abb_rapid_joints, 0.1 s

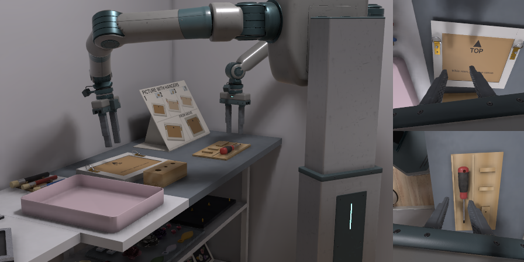R joints 91 5 -125 90 91 -55 -34, 559 22 100, -1 0 -100, 88 48 -1, 49. L joints 86 76 -115 89 -82 65 -124, 476 582 122, -10 -12 -99, 72 -69 1, 56. Torso joints 873. Base. Camera -1403 1070 580, 89 -40 -21, -40 -91 0
T_ROB_R: MoveAbsJ [90.6,5.3,-125.0,90.4,91.0,-55.1,-34.2], vmax, fine, tool0;
T_ROB_R: g_MoveTo 48.6;
T_ROB_L: MoveAbsJ [86.1,75.7,-115.1,89.1,-82.1,65.2,-124.2], vmax, fine, tool0;
T_ROB_L: g_MoveTo 56.3;
Set_torso [872.6];
Set_base [0.0,0.0,0.0];

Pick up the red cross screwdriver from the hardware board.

T_ROB_R: MoveAbsJ [87.8,2.9,-125.1,85.9,89.9,-54.6,-44.9], vmax, fine, tool0;
T_ROB_L: MoveAbsJ [88.8,73.6,-113.5,92.3,-74.3,70.1,-112.0], vmax, fine, tool0;
Set_base [0.2,-0.1,0.0];
